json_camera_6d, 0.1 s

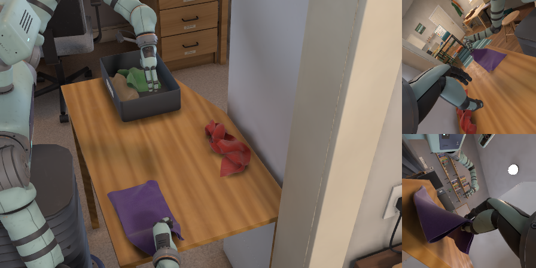R -89 243 1298, 13 -1 99, -22 -98 1, 0, tips 13 32 105, 19 42 106, 1 41 106. L -156 -152 1546, 3 83 56, -30 -53 80, 49, tips 12 -9 105, 18 -70 105, 4 -70 105. Base. Camera 1877, 0 -78 -63
{"right": {"position": [-0.089, 0.243, 1.298], "rotation": [-0.967, 0.220, 0.126, -0.220, -0.976, 0.014], "gripper": 0.000, "thumb": [0.013, 0.032, 0.105], "index": [0.019, 0.042, 0.106], "middle": [0.001, 0.041, 0.106]}, "left": {"position": [-0.156, -0.152, 1.546], "rotation": [-0.953, 0.189, -0.237, -0.302, -0.525, 0.796], "gripper": 0.049, "thumb": [0.012, -0.009, 0.105], "index": [0.018, -0.070, 0.105], "middle": [0.004, -0.070, 0.105]}, "base": [0.000, 0.000, 0.000]}

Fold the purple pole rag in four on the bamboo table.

{"right": {"position": [-0.093, 0.227, 1.298], "rotation": [-0.963, 0.238, 0.127, -0.233, -0.971, 0.059], "gripper": 0.000, "thumb": [0.015, 0.057, 0.095], "index": [0.016, 0.027, 0.098], "middle": [0.004, 0.032, 0.102]}, "left": {"position": [-0.156, -0.152, 1.547], "rotation": [-0.953, 0.189, -0.237, -0.302, -0.525, 0.795], "gripper": 0.049, "thumb": [0.012, -0.009, 0.105], "index": [0.018, -0.070, 0.105], "middle": [0.004, -0.070, 0.106]}, "base": [0.000, 0.000, 0.000]}
